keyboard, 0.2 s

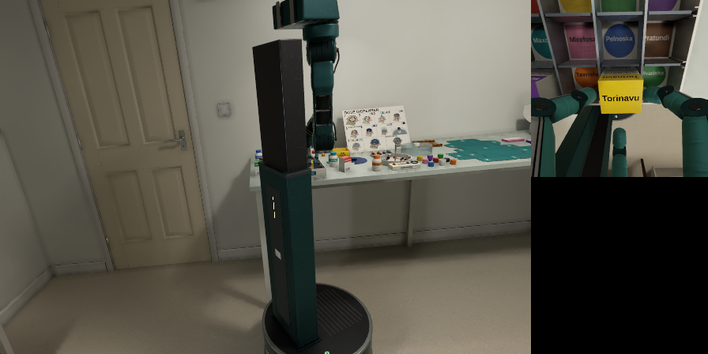R 185 457 1562, 0 100 0, 87 0 -49, 65, tips 0 -41 152, 37 21 153, -34 20 152. Base. Camera 1396, -3 31 95, 100 9 0

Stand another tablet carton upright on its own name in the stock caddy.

> a11 r23 w5 x1
